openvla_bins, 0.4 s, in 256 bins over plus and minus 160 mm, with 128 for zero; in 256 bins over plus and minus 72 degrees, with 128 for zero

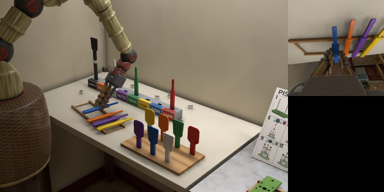R -211 47 1896, -49 87 2, 58 34 -74, 21. Base. Camera 889, 0 -91 -42

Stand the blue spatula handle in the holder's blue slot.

171 93 116 142 155 110 0 128 128 128
